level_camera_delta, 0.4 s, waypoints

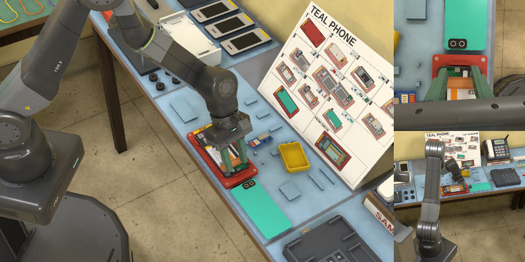R 101 1041 788, 23 92 -31, -80 0 -60, 37. Base. Camera 1087, 0 76 65, 100 0 0

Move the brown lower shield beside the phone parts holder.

R490499500509441511497 B500500500
